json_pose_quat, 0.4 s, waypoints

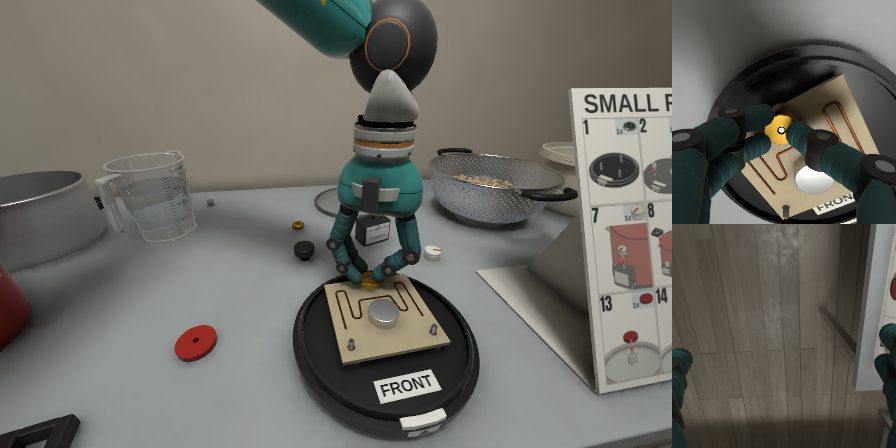R 440 -375 300, 0 0 -100, 71 71 0, 126, tips 0 -75 146, 12 74 147, -12 74 147. L 419 170 60, -1 0 -100, 24 -97 -1, 9, tips 0 10 142, 12 -15 146, -12 -17 146. Base. Head 36 29. Camera 181 53 272, 71 51 -48, 59 -81 0
{"right": {"position": [0.440, -0.375, 0.300], "rotation": [0.001, -0.384, -0.923, 0.001], "gripper": 0.126, "thumb": [0.000, -0.075, 0.146], "index": [0.012, 0.074, 0.147], "middle": [-0.012, 0.074, 0.147]}, "left": {"position": [0.419, 0.170, 0.060], "rotation": [0.003, -0.992, -0.122, 0.005], "gripper": 0.009, "thumb": [0.000, 0.010, 0.142], "index": [0.012, -0.015, 0.146], "middle": [-0.012, -0.017, 0.146]}, "base": [0.000, 0.000, 0.000], "head": [0.626, 0.505]}

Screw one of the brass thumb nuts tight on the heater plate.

{"right": {"position": [0.440, -0.374, 0.300], "rotation": [-0.002, -0.384, -0.923, 0.002]}, "left": {"position": [0.416, 0.169, 0.057], "rotation": [-0.002, -0.936, 0.353, 0.006], "gripper": 0.016, "thumb": [0.000, 0.016, 0.145], "index": [0.012, -0.015, 0.147], "middle": [-0.012, -0.016, 0.146]}, "head": [0.625, 0.505]}
